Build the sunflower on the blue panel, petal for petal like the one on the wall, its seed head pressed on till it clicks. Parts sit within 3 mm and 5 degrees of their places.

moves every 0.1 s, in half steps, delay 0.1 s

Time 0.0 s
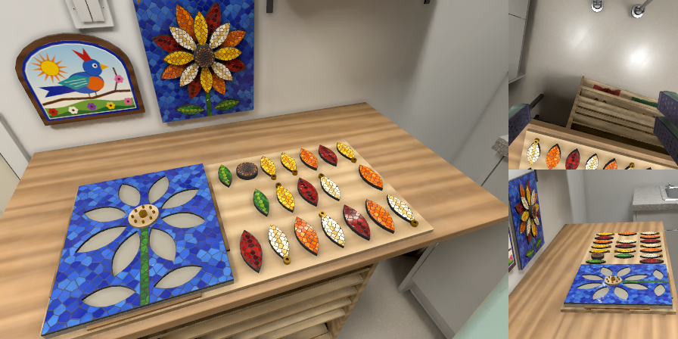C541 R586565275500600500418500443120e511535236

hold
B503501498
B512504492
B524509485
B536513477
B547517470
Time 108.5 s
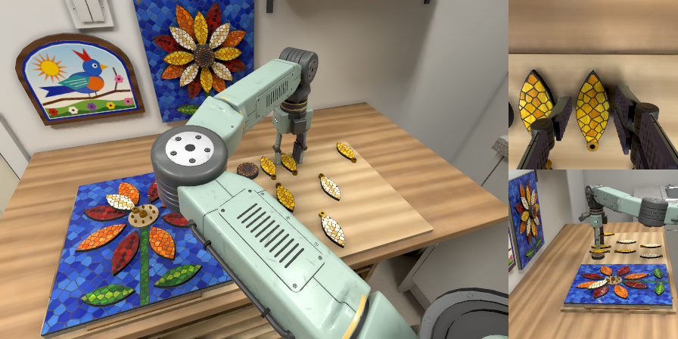C541 R526612396500600500595500530046e482558317

hold
hold
hold
hold
R500492500
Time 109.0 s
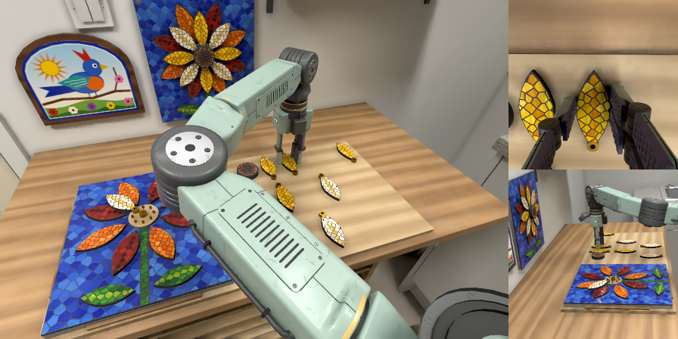C541 R526612396500600500595500530036e482558317

R500478500500500500504
R492456497
R479434492e497476488
R454432481
R423450469
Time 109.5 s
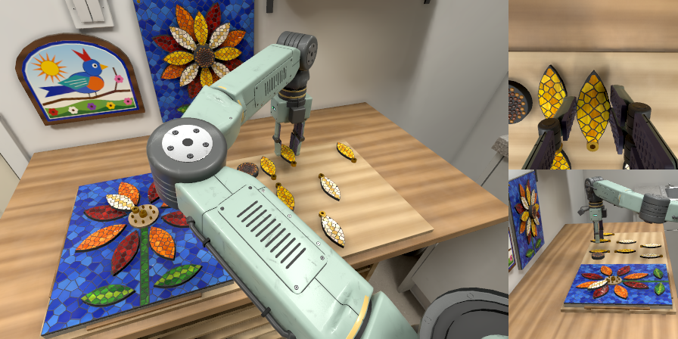C541 R522601394500600500595500530036e480554314

R404474461
R394490458
R392498458
R392500458
R394500458
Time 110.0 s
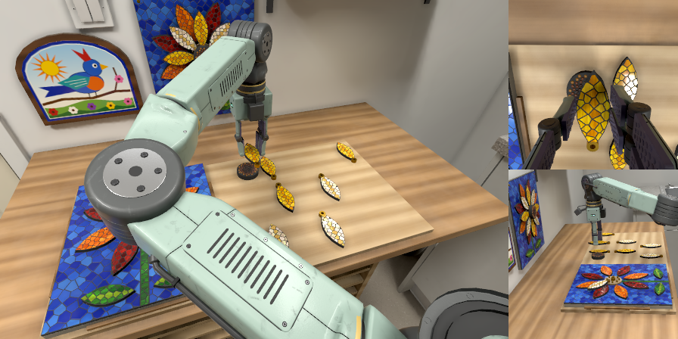C541 R495597383501600500595499530036e470553298

R394500458
R392500458
R394500458
R392502458
R392500458
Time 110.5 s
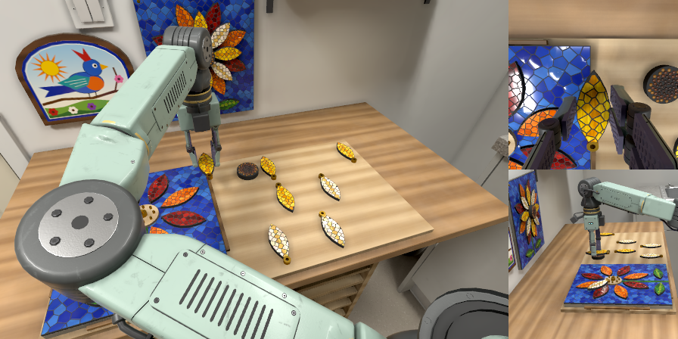C541 R468597372501600500595499530036e463555284

R396500458
R398502458
R404508461
R415514466500500502500
R440520477
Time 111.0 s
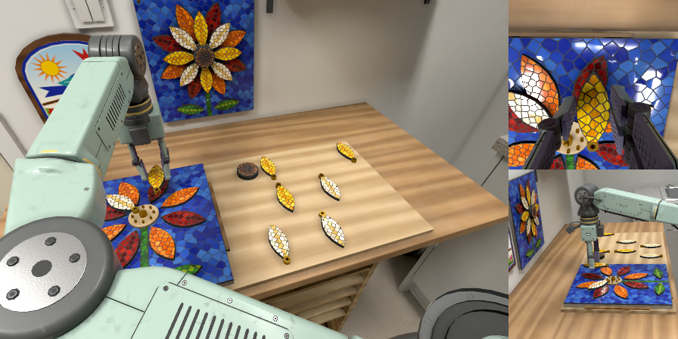C541 R443599362501600500595499530036e461557275

R467524488
R485520494
hold
R500502500
hold
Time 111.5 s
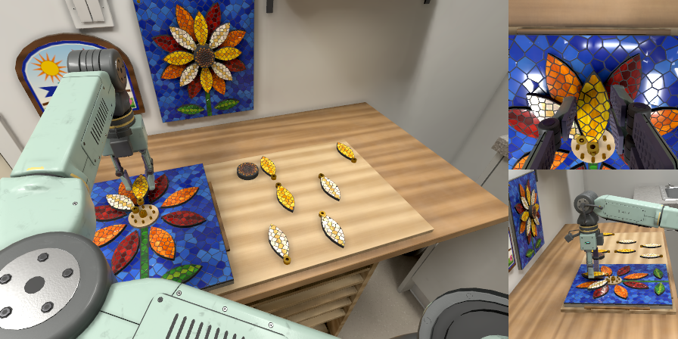C541 R438603360500600500595500530036e460559274

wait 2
R500504502500498500500
R498510502
R498512500500498500500
R500510500
R500508500
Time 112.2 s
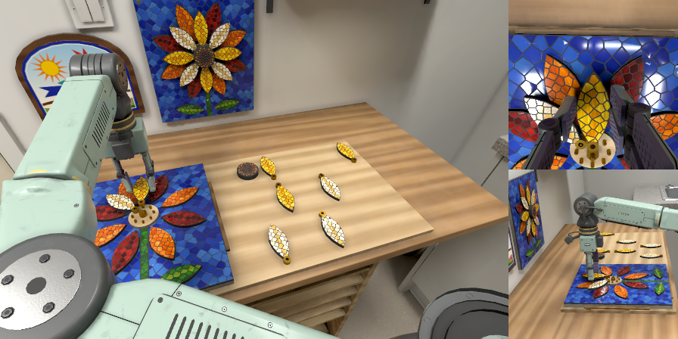C541 R438605360500600500595500531036e460560274

R500508500
R500508500
R500508500
hold
hold
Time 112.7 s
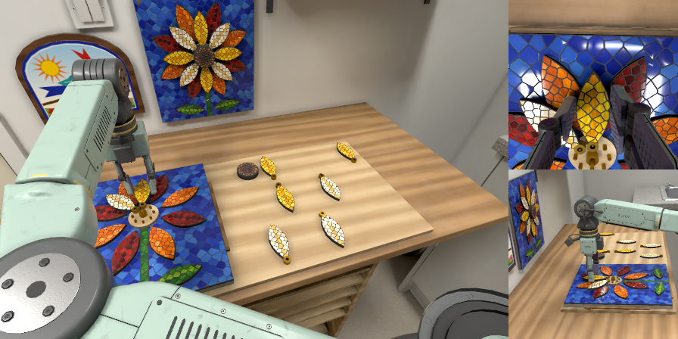C541 R438607360500600500595500531036e459561274

hold
R500502500500500500510
R500502500500500500504
R500492500e500504502
R500476500
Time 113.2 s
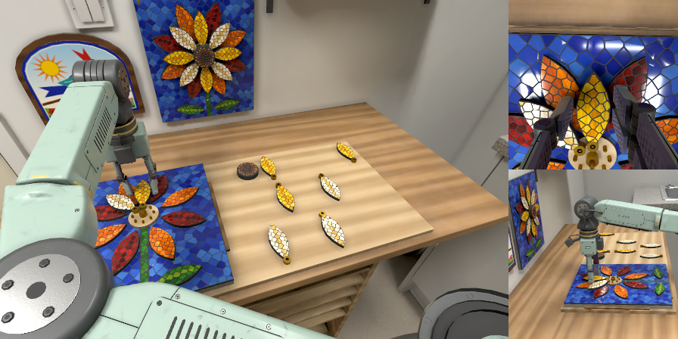C541 R438606360500600500595500531040e459561274

R520464502
R552456504
R584464504500500500512
R606478506
R616494507
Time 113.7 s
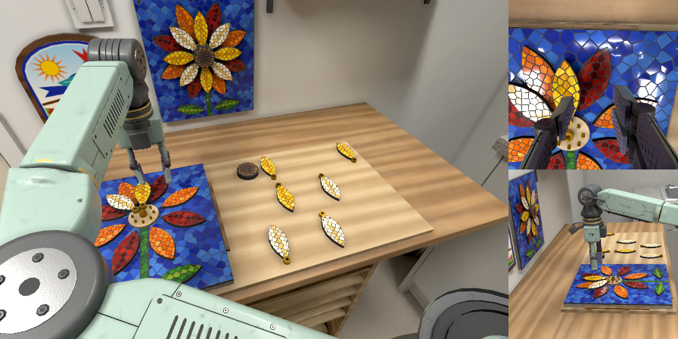C541 R453598361500600501595500531048e460557273

R620500508
R620500508
R618500505
R616500507
R620500508
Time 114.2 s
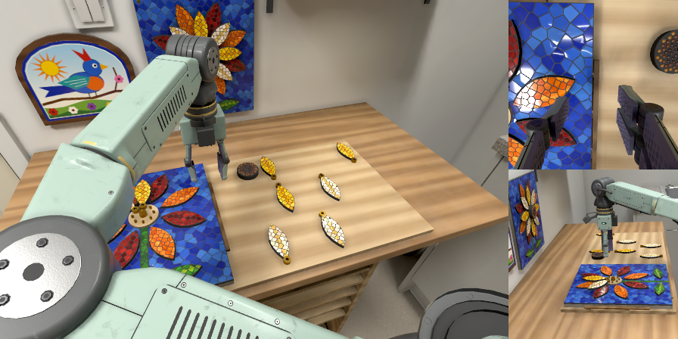C541 R483598363499600500595500531052e462554277

R620500508500502498500
R616500505
R618500507e520492555
R620500508
R618502507
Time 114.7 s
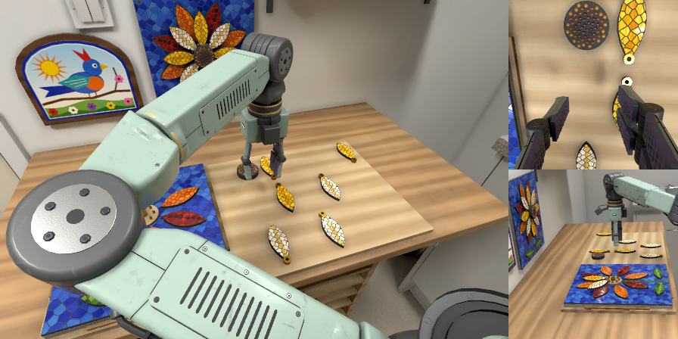C541 R514598365500600501595500531052e466551289

R616500507
R618502507
R616504507
R606514506500502500500
R586530506
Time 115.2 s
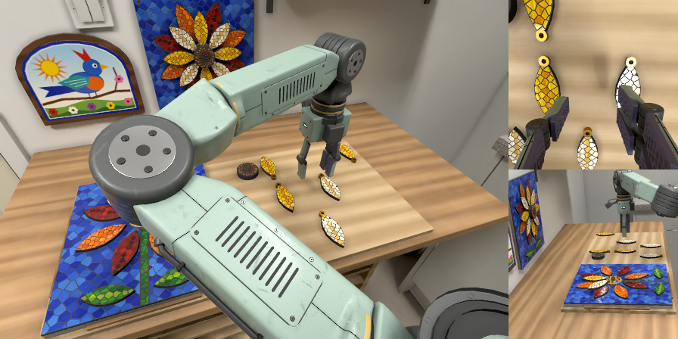C541 R543599367499600500595500530052e477546306

R556538502
R528536501
R508524501500500498500
R502512500
R500504500
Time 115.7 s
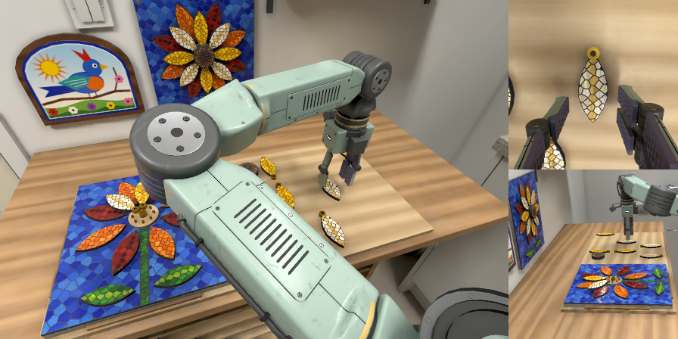C541 R551606367500600500595500530052e480548311

hold
hold
hold
R500506500
R500514502
R500520502
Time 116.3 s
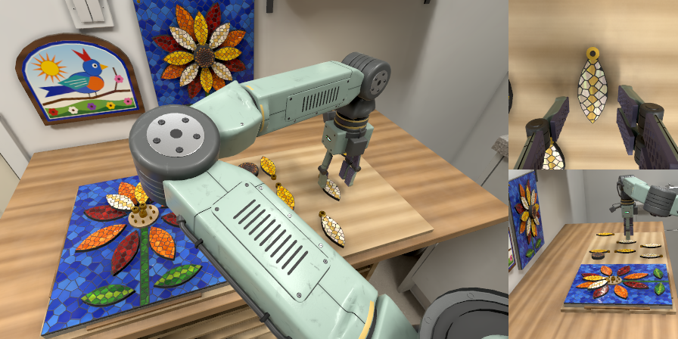C541 R551607367500600500595500530052e480549311

R500520500
R500518500
R500516500
R500512500
R500506500
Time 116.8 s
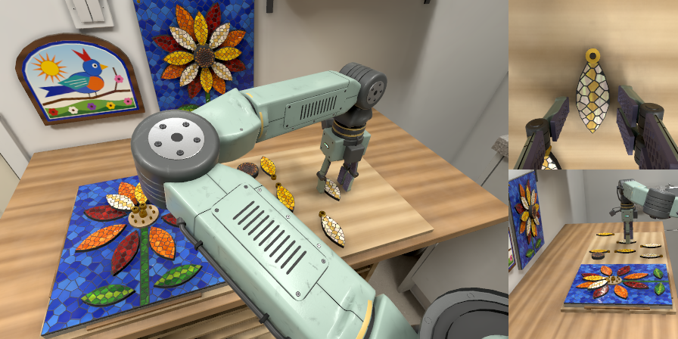C541 R551612367500600500595500530052e480550312

hold
R500500500500500500477
hold
hold
hold
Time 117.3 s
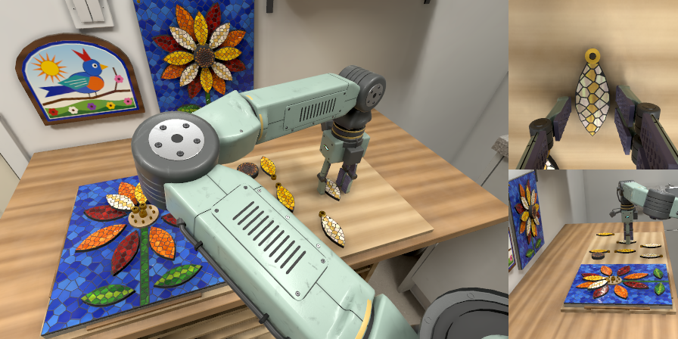C541 R551612367500600500595500530040e480551312

hold
hold
R500498500
R500486500
R496468500500500500504
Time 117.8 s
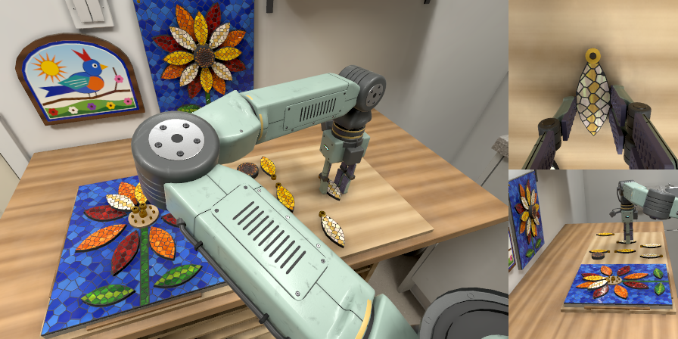C541 R551611367500600500595500530036e480550311

R483442494500506500500e494486483
R463428486500514500500
R432440476500518500500
R407464467498520500500
R392486462498520500500
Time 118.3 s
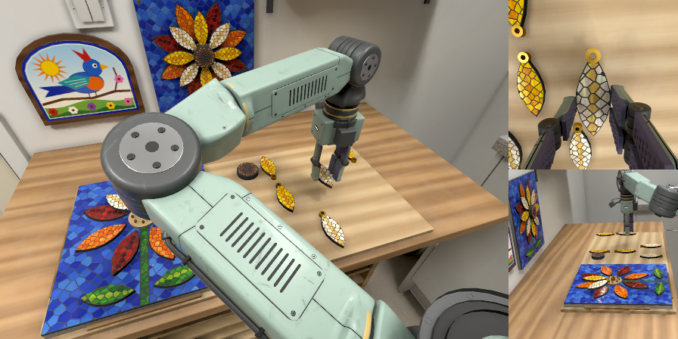C541 R538598363500600501598499519036e473548301

R388496461498520502500
R390500461500520502500
R390502461500522502500
R390502461500522500500e470516412
R388500461498520502500e478500409
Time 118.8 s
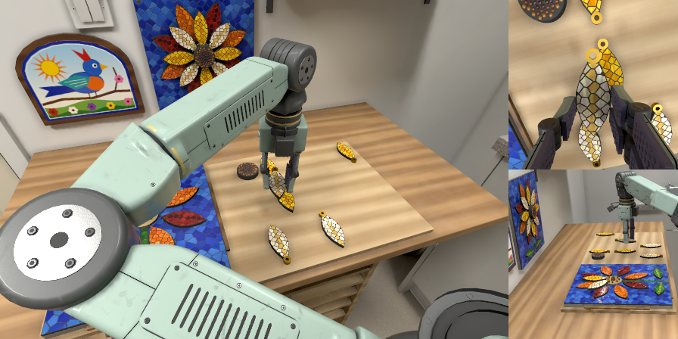C541 R510597353500600501600500500036e462554278

R388500461500520502500e484504414
R392500462500520502500e491498418
R390500461500522500500e497492419
R388498461500522500500e498500427
R388500461500520500500e497514439
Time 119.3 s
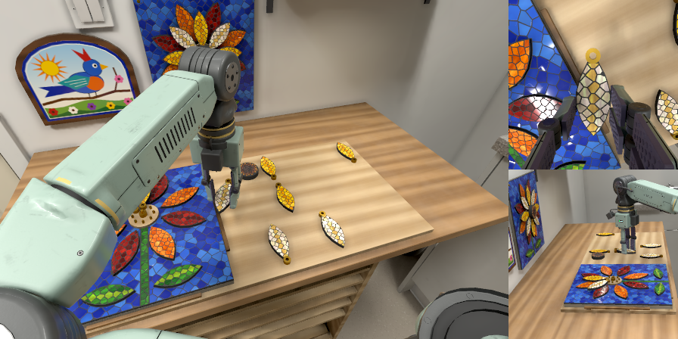C541 R481597343501600500598499482036e460554256

R390502461500520502500e502502446
R391500464500520502500e508488451
R390498461500522502500e507492458
R390500461500522502500
R393504464500520502500
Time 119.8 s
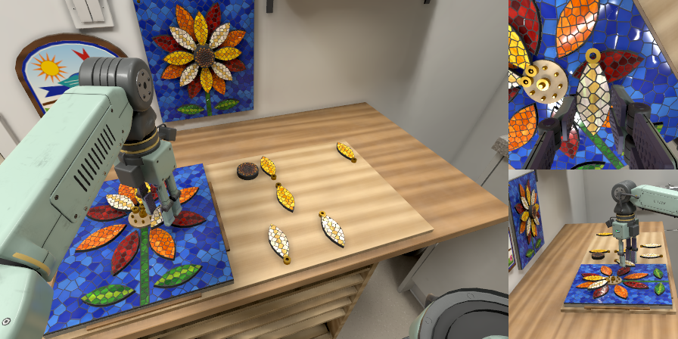C541 R452597332501600500593500464036e460555244

R405510467500518502500
R421518473500516502500e501504488
R451524484500510502500e503496490
R475524491e505488493
R492514497
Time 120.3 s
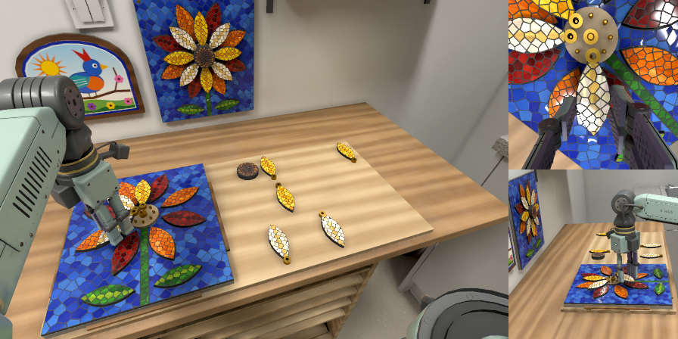C541 R435602326500600500589500454036e461556241

R498504500
hold
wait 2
R502504500500502500500
R502508500
R500512500
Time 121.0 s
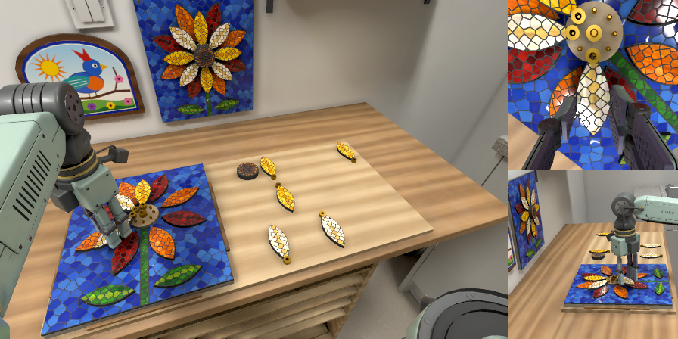C541 R435603326500600500588500453036e461556241

R500510500500500502500
R500510500
R500508500
R500508500
R500508500
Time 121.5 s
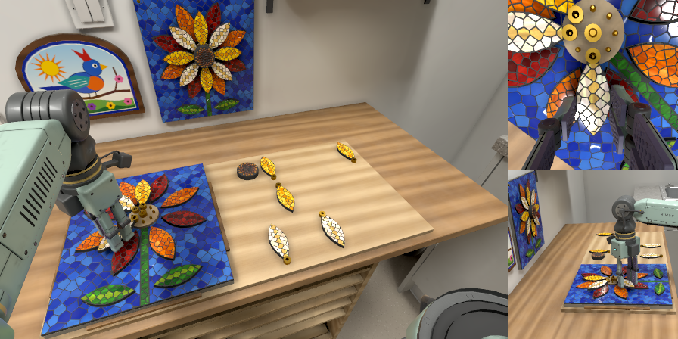C541 R435606326499600500588501453036e461557240

hold
R500504500
hold
hold
R500502502500500500510
R500502502500500500504
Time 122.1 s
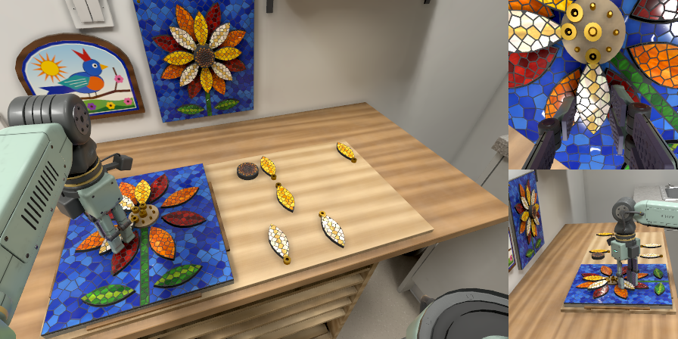C541 R435607326499600500588501453036e460557240

R500492500
R500478500
R513466506500494500500
R541460515500486500500
R570464524500480500512
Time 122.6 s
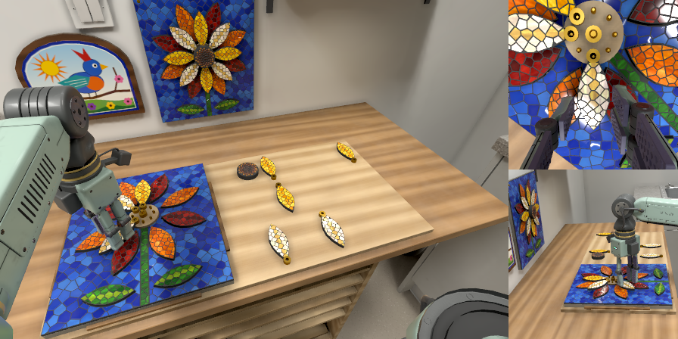C541 R437602327499600500590501456040e461554241

R591476532500476500500
R601492536500474498500
R601498536500474498500
R604500538500474498500
R602500538500476498500
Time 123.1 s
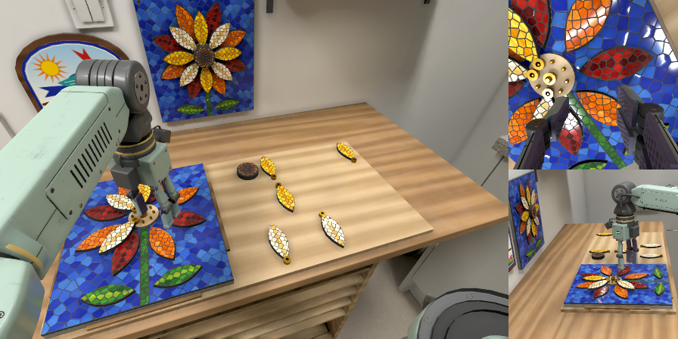C541 R461598336499600500597501476052e462547247

R604500538500474498500
R604500538500474498500e496502554
R602500538500474500500e495508560
R604502538500474498500e501500564
R604500538500474498500e502506571
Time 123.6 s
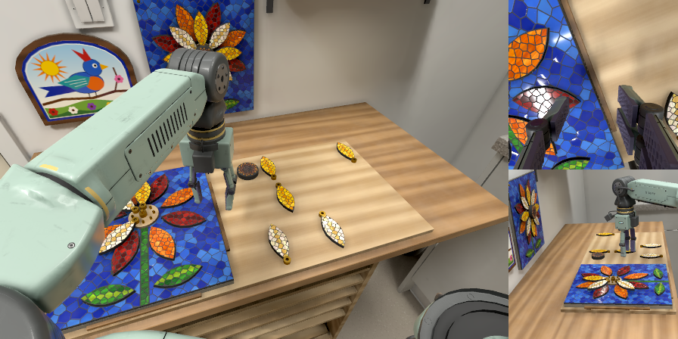C541 R487598346499600500600501498052e463545261

R606500538500474498500e505506577
R600504538500474498500e512498576
R600506538502474500500e513508582
R589516530502476500500e514516576
R570532524500480498500
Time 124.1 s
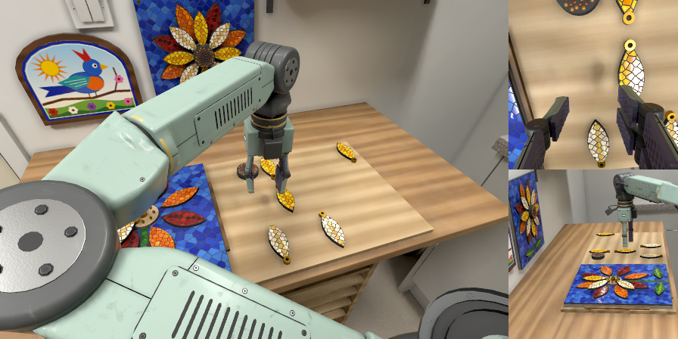C541 R514599355499600500598501521052e466547282

R544538517500486498500
R521534508500492498500
R508522503
hold
hold
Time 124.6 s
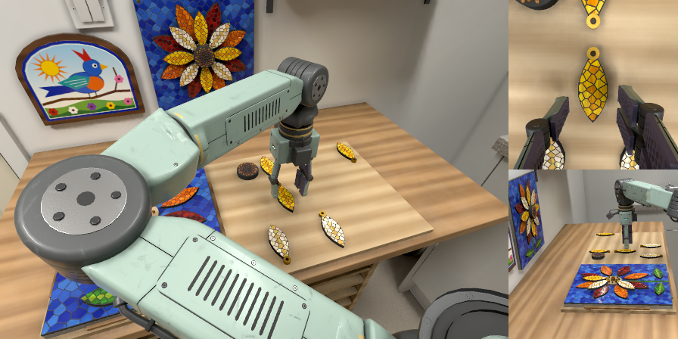C541 R522606358500600500595500530052e467548287

R498500500
hold
hold
R500508500
R500514500
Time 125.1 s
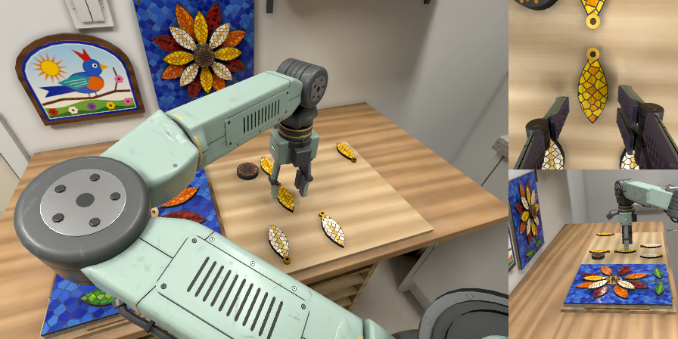C541 R522607358500600500595500530052e467549287

R500520500
R500520500
R500520500
R500516500
R500512500
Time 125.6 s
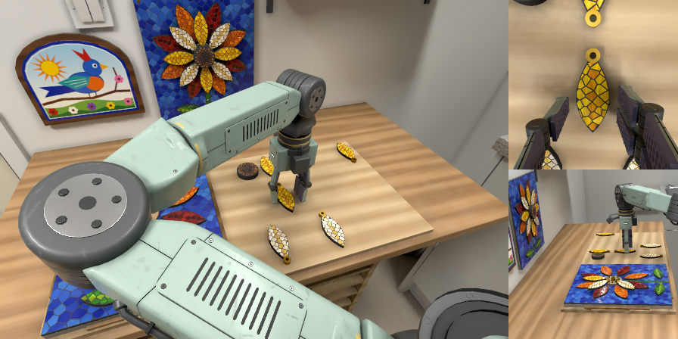C541 R522612358500600500595500530052e466551288

hold
hold
R500500500500500500477
hold
hold
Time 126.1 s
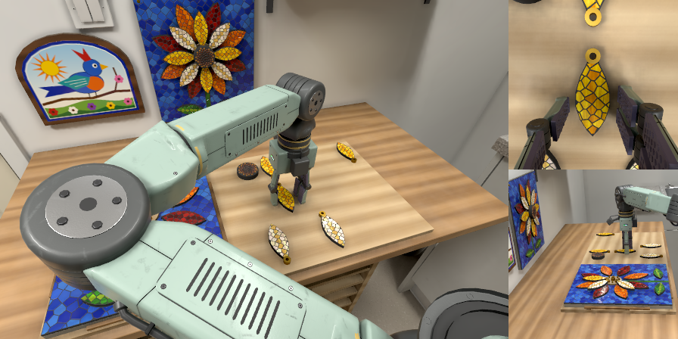C541 R522612358500600500595500530045e466551288

hold
hold
hold
R500498500
R500486500
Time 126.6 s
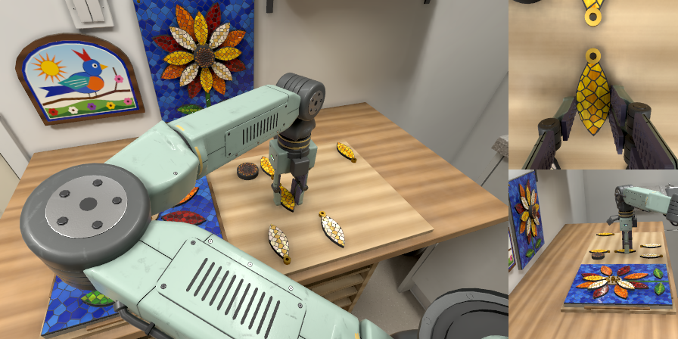C541 R522612358500600500595500530036e466551288

R496470500500500500504
R487446494
R471432487
R445438474
R418460462
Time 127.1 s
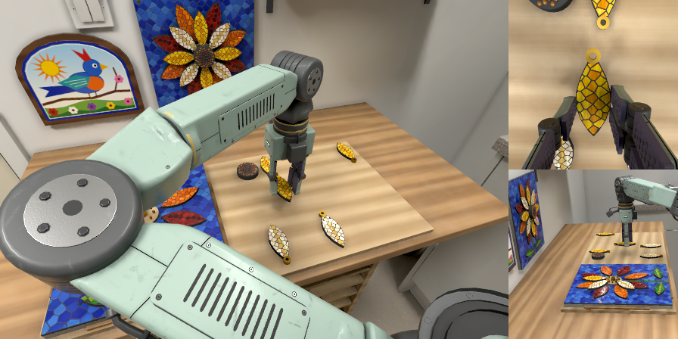C541 R516600356500600500595500530036e465546281

R404482457500500500500
R397494454
R397500454
R399502454
R397500454
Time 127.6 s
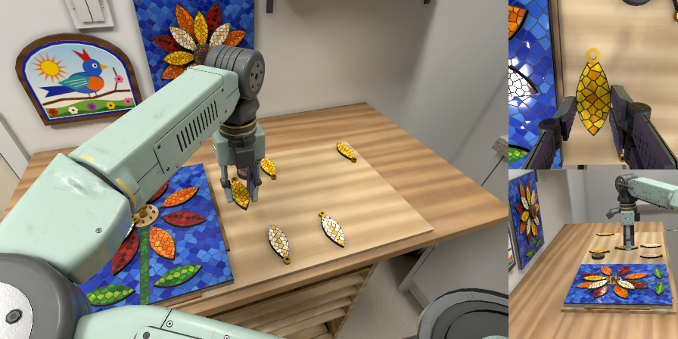C541 R491597344501600500595499530036e461551260

R397500452
R401500454e497524441
R401502454e500518446
R398502456e510490445
R402504457e514482451
